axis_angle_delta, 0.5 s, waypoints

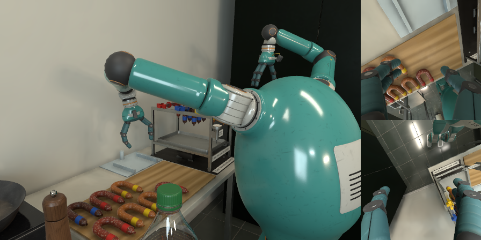R 329 -278 403, 0 0 -100, 0 100 0, 126, tips 0 -75 146, 12 74 147, -12 74 147. L 446 342 178, -13 -18 -98, -13 -97 20, 82, tips 0 50 146, 12 -49 147, -12 -49 147. Base. Camera -476 757 504, 81 -54 -23, -55 -83 1

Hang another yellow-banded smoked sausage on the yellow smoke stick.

right position: 0.0 0.0 0.0; index: 0.0 0.0 0.0; middle: 0.0 0.0 0.0
left position: -3.5 9.1 -7.8; rotation: 0.31 0.74 0.59 33.6; gripper: 8.2; thumb: 0.0 0.0 0.0; index: 0.0 0.0 0.0; middle: 0.0 -0.1 0.0
